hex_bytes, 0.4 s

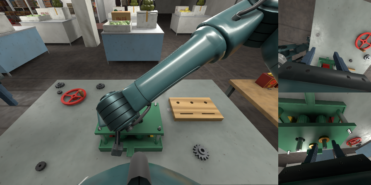R -72 332 244, -15 82 55, -96 0 -27, 46. L -381 231 185, -1 100 0, -2 0 100, 60. Base. Head 0 41. Camera 1308, 0 66 75, 100 0 0

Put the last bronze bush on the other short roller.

5F18065148008008007C980080080080080080073B800800800800800
